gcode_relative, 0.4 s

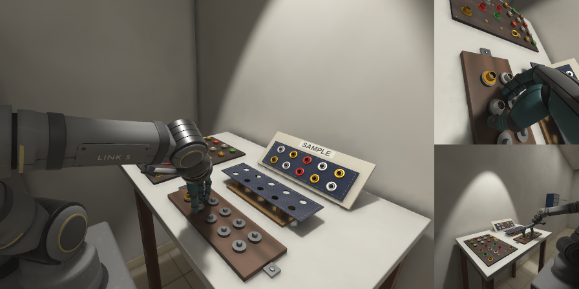R 345 -55 24, 0 0 -100, 76 64 0, 37, tips 13 14 105, 18 64 106, 3 64 106. Base. Camera 106 -458 359, 54 75 -38, 81 -58 0

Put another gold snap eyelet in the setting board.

G91 G1 X-0.6 Y0.2 Z6.9 A0.0 B0.0 C0.0 S42.9
M100 (thumb) 0.0 1.2 0.0
